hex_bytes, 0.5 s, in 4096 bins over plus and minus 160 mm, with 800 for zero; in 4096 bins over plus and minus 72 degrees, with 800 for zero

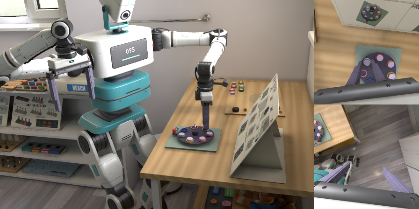R -323 444 1108, 0 100 0, -72 0 -69, 128. L 171 693 1353, -1 100 0, -5 0 -100, 34. Base. Camera 748, -3 40 92, 100 7 0

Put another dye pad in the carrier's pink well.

8008008008008008000009D339D741800800800BB3800800800
